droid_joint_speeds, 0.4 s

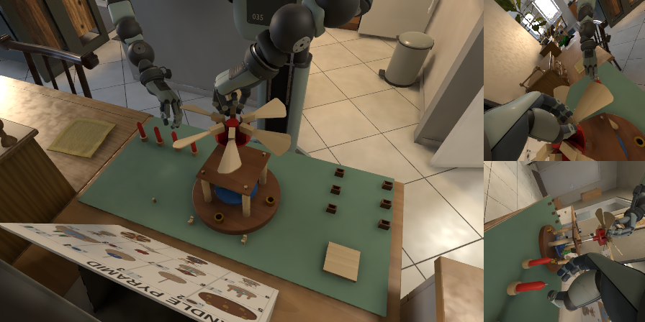R joints 110 69 47 123 10 2 -124, 470 -177 114, 45 11 -89, 26 93 25, 27, tips 13 20 105, 20 59 105, 5 59 105, -9 34 56. L joints 141 -5 -5 84 -53 -30 -30, 535 47 271, -4 -4 -100, -34 94 -2, 7, tips 12 -30 104, 20 -50 105, 5 -50 106, -9 -36 47. Torso joints 729. Base. Camera 968 244 646, -61 -25 -75, -36 93 -2

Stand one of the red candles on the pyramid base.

[-0.18, -0.08, -0.06, -0.09, -0.20, 0.02, -0.14, 0.67, 0.000, 0.000, 0.000, 0.000, 0.000, 0.000, 0.000, 0.000, 0.000, 0.000, 0.000, 0.000, 0.06, -0.05, 0.00, 0.09, 0.09, 0.10, 0.08, 1.00, 0.000, -0.009, -0.004, 0.000, 0.006, -0.002, 0.000, 0.005, -0.002, 0.000, 0.000, 0.000, 0.000, 0.000, 0.000, 0.000]
